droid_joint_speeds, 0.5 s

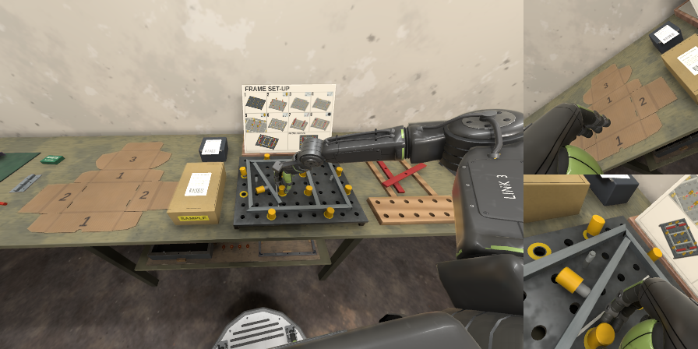R joints 103 43 -123 101 73 -41 53, 515 -170 888, -16 2 -99, 95 29 -15, 22, tips 15 28 124, 23 66 125, 6 64 124, -10 40 66, -21 39 60. L joints 74 108 -35 121 104 -86 20, 303 431 1178, 0 0 -100, -100 0 0, 96, tips 15 12 123, 21 -106 124, 4 -106 125, -13 -107 122, -28 -104 102. Torso joints 419. Base. Head -10 45. Camera 101 -13 1391, 70 -12 -71, -18 -98 0

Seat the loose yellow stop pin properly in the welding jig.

[-0.03, 0.09, 0.01, 0.23, -0.57, -0.03, 0.41, 0.98, 0.002, 0.022, -0.007, -0.001, -0.015, -0.004, 0.000, -0.012, -0.004, 0.000, 0.000, -0.007, 0.002, -0.001, -0.005, 0.00, 0.00, 0.00, 0.00, 0.00, 0.00, 0.00, 0.00, 0.000, 0.000, 0.000, 0.000, 0.000, 0.000, 0.000, 0.000, 0.000, 0.000, 0.000, 0.000, 0.000, 0.000, 0.000, 0.000, 0.000, 0.000, 0.000, 0.00, 0.00]
